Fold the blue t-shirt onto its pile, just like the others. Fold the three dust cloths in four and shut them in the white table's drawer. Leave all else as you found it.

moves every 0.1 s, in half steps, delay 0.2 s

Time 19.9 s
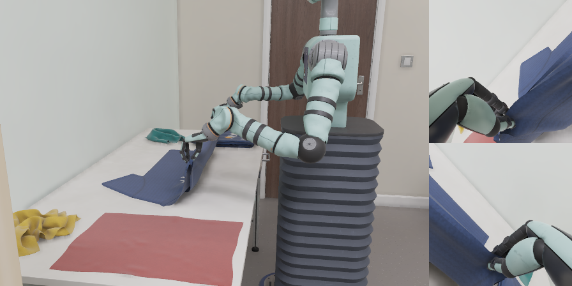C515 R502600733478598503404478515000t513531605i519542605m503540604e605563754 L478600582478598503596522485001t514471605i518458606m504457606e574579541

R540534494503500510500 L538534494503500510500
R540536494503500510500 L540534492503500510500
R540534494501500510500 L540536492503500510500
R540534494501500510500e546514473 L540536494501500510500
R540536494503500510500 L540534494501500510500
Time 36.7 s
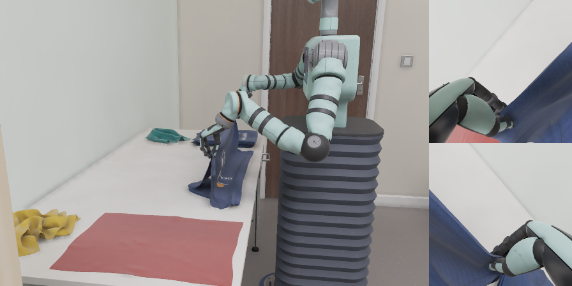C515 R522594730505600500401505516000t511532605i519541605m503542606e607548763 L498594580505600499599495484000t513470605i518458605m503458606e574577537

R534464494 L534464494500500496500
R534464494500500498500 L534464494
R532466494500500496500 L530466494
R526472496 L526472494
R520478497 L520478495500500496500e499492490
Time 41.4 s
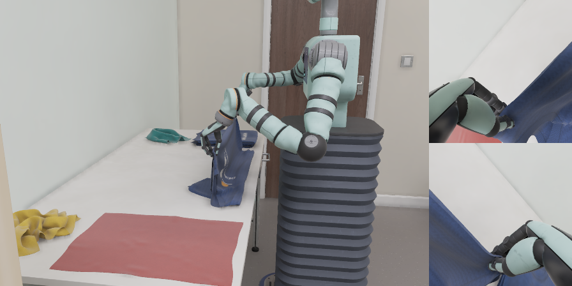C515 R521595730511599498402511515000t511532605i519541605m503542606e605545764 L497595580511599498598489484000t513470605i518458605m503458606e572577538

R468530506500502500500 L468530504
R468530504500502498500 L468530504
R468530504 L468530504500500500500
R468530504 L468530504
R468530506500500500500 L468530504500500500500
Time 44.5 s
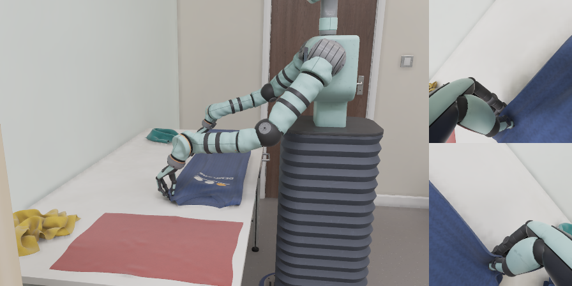C515 R483633736517598497403517516000t511532605i519541605m503542606e568563738 L459633586517599497597483484000t513470605i518458605m503458606e543571560

R498490500t501469500i500534500m500530500 L498490498t500528500i500464500m501471500
R498490498t501466499i499531498m500523499 L498490498t500531500i499468498m501477499
R498490498t500482498i499514497m500512498 L498490500t500516499i499485498m500487498
R498488500t500494499i499504499m500505499 L500490500m500494499
R500488500m500502500 L500488500i500501500
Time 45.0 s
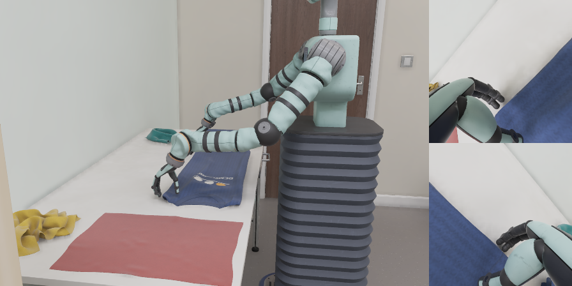C515 R482632736517598497403517516058t513504605i518576606m503573606e568562739 L458632586517598497597483484058t513496605i518424606m504427606e542571560

R500490500t500501500i500499500 L498488500
R498490500t500501500i500499500 L498490500
R498490500 L498490500t500499500
R498490500 L498490500
R498490500 L498490500
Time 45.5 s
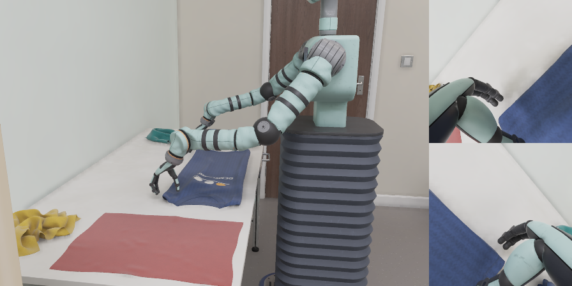C515 R481630736517598497403517516062t512502604i518577605m503577605e567561739 L457630586517598497597483484063t513499605i517424605m504423605e542570560

R500490500 L500490500
R500490500 L500492500
R500490498 L500492500
R502486494500496502500 L504486504500502502500
R501480490500494504500 L510480507500506504500
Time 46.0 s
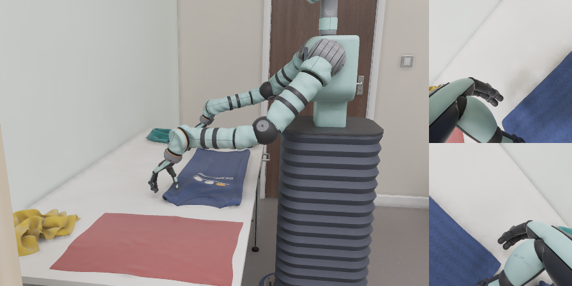C515 R481628737517598497403517516062t512502604i518577605m503577605e567560739 L456628586517598497597483484062t513498605i517424605m504423605e541569560

R501468482500488506500 L521468511502512506500
R502456474501482510500 L529454518502518508500
R502454462501476512500 L538454528503524510500
R499460452501472510500 L546460535502530508500
R497472452500470508500 L548474539504532504500
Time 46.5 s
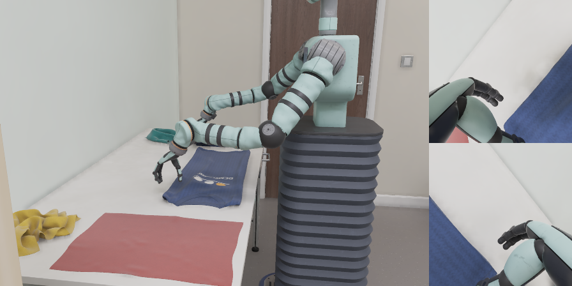C515 R480620732511599500401511504062t512502604i518577605m503577605e570560742 L461620590511599497596489473062t513498605i517424605m504423605e545572556

R497484452500468506500 L547486543504532502500
R497490450502466506500 L549492547504534502500
R497492448502466506500 L553494547502534500500
R497494446500466506500 L553494547502532500500
R499494444502468506500 L553496549504534500500
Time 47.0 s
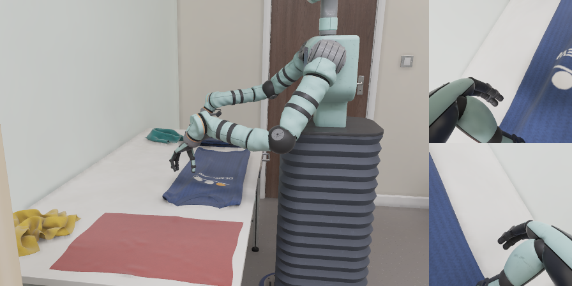C515 R479615718504600504404504474062t512502604i518577605m503577605e570559743 L474615602506600497583494445062t513498605i517424605m504423605e552575552

R499494444502468506500 L555496549504534500500
R497494446500466506500 L553496547502534500500
R497494448500466506500 L553496549502534500500
R497494446502468506500 L553496549504534502500
R499496446502468506500 L553496549504534502500
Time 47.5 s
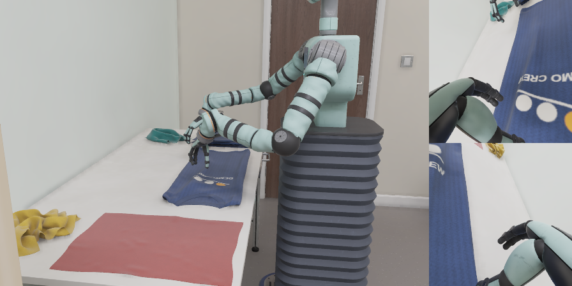C515 R477615703496600506417500445062t512502604i518577605m503577605e566560739 L488614615503600497562495422062t513498605i517424605m504423605e555576551

R499494446502468506500 L553496547502532500500
R497494446502468506500 L553494547502532500500e499506516
R497494446502466506500 L553494549502534500500e499506518
R497494446502466506500 L553496549502534500500
R499496446500468506500 L553496547504532500500
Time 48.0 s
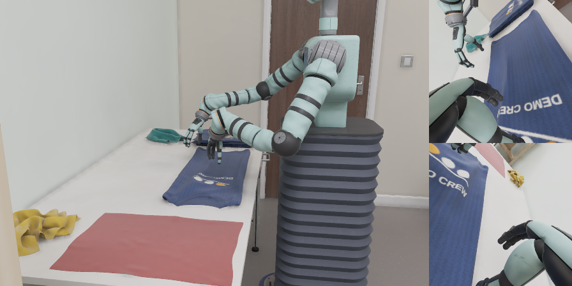C515 R476614688489599506438498421062t512502604i518577605m503577605e561560734 L502614629501600498534498406062t513498605i517424605m504423605e556578554

R499498450500468506500 L551498547504532500500
R499502452502468506500 L549502545502532502500
R497510446504470506500 L549510547502530502500
R496520442504474506500 L547520549502528500500
R497524446504478504500 L541526544500524498500e504510538
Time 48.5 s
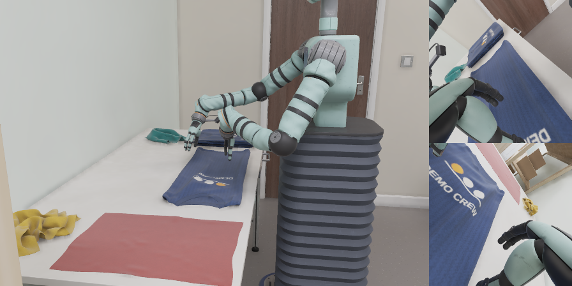C515 R475615674482598503466497406062t512502604i518577605m503577605e555560725 L516615643499600500503500400062t513498605i517424605m504423605e555579559

R497526456504482504500 L534526536500518500500
R500520470504488504500 L526520526500512500500
R501510482502492502500 L517510515500508500500
R502502492 L508504507
hold
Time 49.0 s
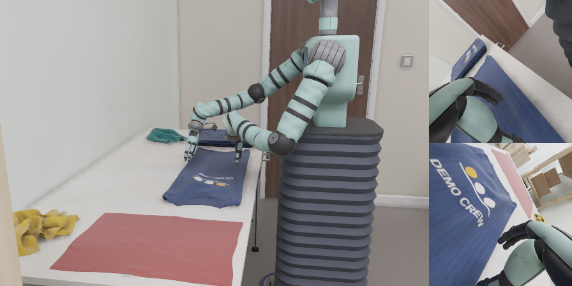C515 R474622662478597503483499401062t512502604i518577605m503577605e550560712 L525621653500600500485500401062t513498605i517424605m504423605e556581568

hold
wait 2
R502500500 L502498500
R502502500 L502500500
R502504500 L502506500
R502508500 L502510500
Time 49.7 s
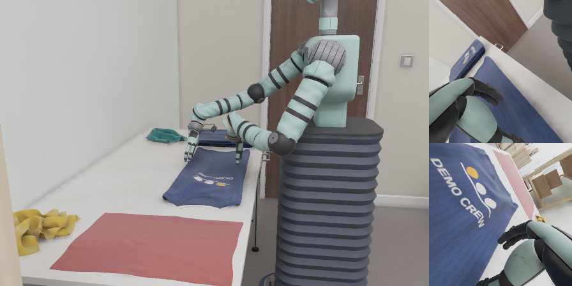C515 R473622662478597503484499401062t512502604i518577605m503577605e549560710 L525622653500600500484500401062t513498605i517424605m504423605e556581568

R502514500 L502514498
R502516500502500502500 L502518498
R500518500 L502520500
R500520500 L502520500
R500520498 L500520500
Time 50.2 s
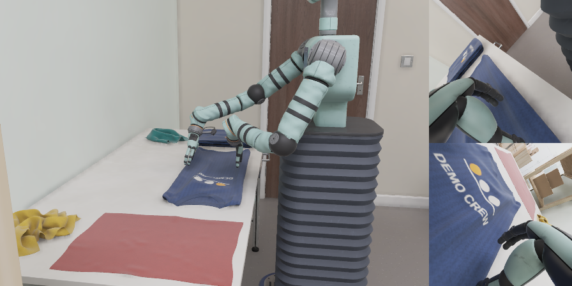C515 R473626662477597503484500401062t512502604i518577605m503577605e549561708 L525626653500600500484500401062t513498605i517424605m504423605e557582569

R500520500500500502500 L500522500
R500518500 L502520500
R502518500 L502518500
R502514500 L502514500
R502510500 L502510500
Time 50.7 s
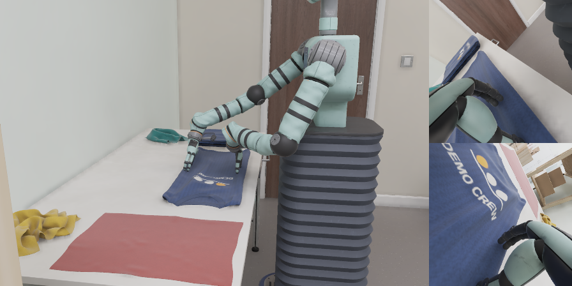C515 R472633662477597503484499401062t512502604i518577605m503577605e548561702 L525633653500600500484500401062t513498605i517424605m504423605e558583570

R502506500 L502508498
R502502500 L502504498
R504502500 Li501499500
L500502500
hold
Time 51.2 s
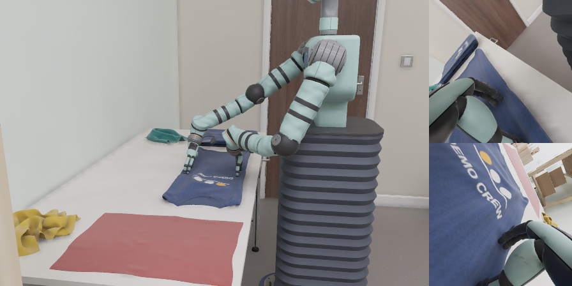C515 R472636662476597503484499401062t512502604i517577605m503577605e546559697 L525635653500600500484500401062t513498605i517424605m504423605e559583571

Lt500501500m500501500
Rt501504500i501496500m500497500 Lt500498500i500503500m500503500
Rt501506500i501494500m500495500 Lt500495500i500505500m500505500
Rt501506500m500495500 Li500505500m500505500
Rt501506500i501493500m500495500 Lt500495500i500506500m500505500
Rt501506501m500495500 Lt500495500i500506500m500505500
Rt500506501i500493501m500495500 Lt500495500i500506500m500505500
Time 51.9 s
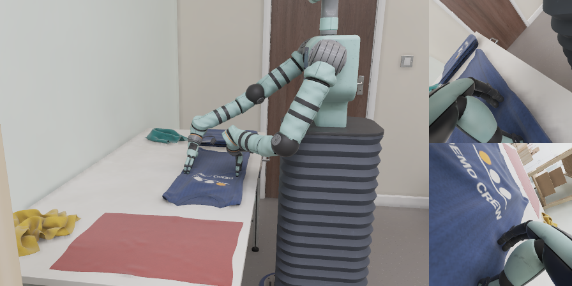C515 R472636661476597503484499401055t512505604i517574605m503572605e546559697 L525636653500600501484501401056t513495604i518427605m504427605e559583571

Rm500495500 Lt500495500i500505500m500505500
Ri500494501m500495500 Lt500495500i500505500m500505500
Rm500495500 Lt500495500i500505500m500505500
Rt501503500m500495500 Lt500495500i500505500m500505500
Rm500495500 Li500505500m500505500
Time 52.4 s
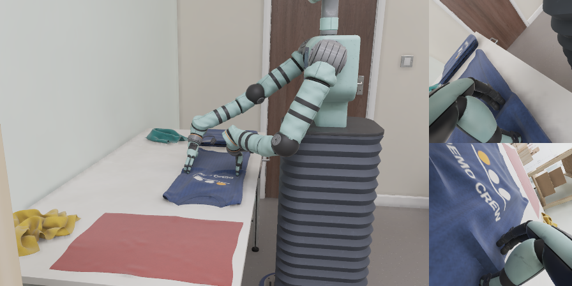C515 R472635661476597503484499401045t512510605i517570606m503564605e546559697 L525636653500600501484500401045t512490604i518433605m504433605e559583571

Rm500495500 Lt500495500i500505500m500505500
Rt501504500m500495500 Li500505500m500505500
Ri501501500m500495500 Lt500495500i500504500m500505500
Rt501505500m500495500 Lt500495500i500504500m500505500
Rt501506500m500494500 Lt500495500i500504500m500505500
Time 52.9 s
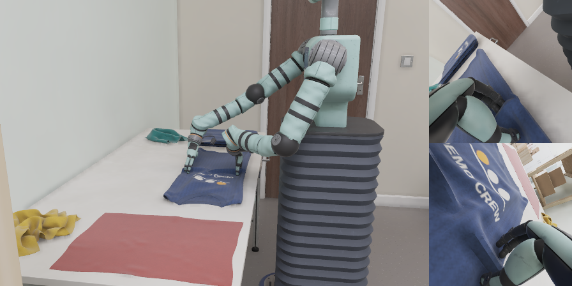C515 R472635661476597503484499401038t512512605i517569606m504557605e546559697 L525635653500600500484500401034t512486605i517440605m504440605e559583571

Rm500494500 Lt501495500i500504500m500505500
Rt501506500i500501500m500494500 Lt501494500i500504500m500505500
Rt501507500m500494500 Lt501494500i500504500m500505500
Rm500494500 Lt500494500i500504500m500505500
Rt501507499m500493499 Lt500493499i500504500m500505500
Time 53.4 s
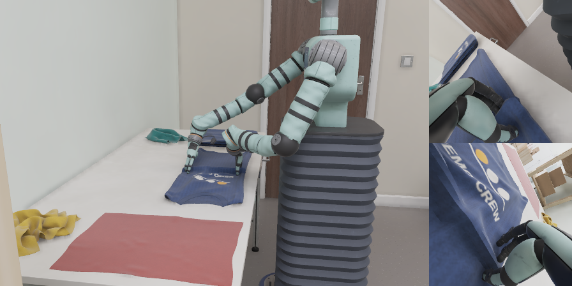C515 R472635661476597503484499401030t512518605i517571606m503549606e546559697 L525635654500600500484500401024t512482605i517445605m504446605e559583571

Rt501507500m500492499 Lt500493499i500504500m500505500
Rm500492499 Lt500493500i500504500m500505500
Rt501507499m500497498 Li500504500m500505500
Rt501509499 Lt500494500i500504500m500506500
Rt501509499 Lt501492499i500505500m500506499
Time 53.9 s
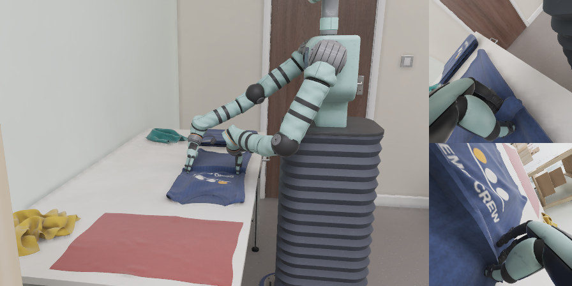C515 R472635661476597503484499401021t512523606i517569606m503544608e546559697 L525635653500600500484500401011t512475605i517451605m504452606e559583571

Rt501506499 Lt501496499i500505500m500507499
Rt503517494i501490499m501490496 Li500506499m500502499
Rt505531485i500479496m502485493 Li500507499m500501499
Rt507539475i500471492m502481489 Li500506498
Rt505535477m503481489 Lt502480494i499511496m500507497
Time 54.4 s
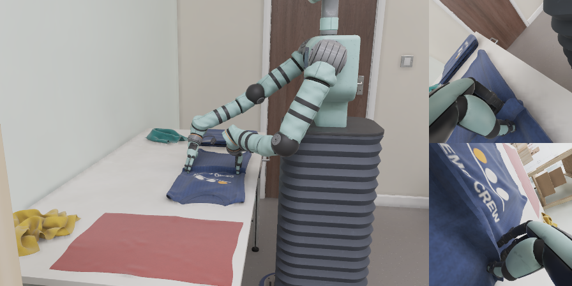C515 R472635661476597503484499401013t512530604i517566605m503545607e546559697 L525635654500600500484500401007t512475605i518456606m503456606e559583571

Rt502530480m504482490 Lt504466485i498520490m501512494
Lt507456474i497527483m501516491
Ri500481494m502481490
Rt501529480m502481489
Rt501530480i500480493 Lm500516491
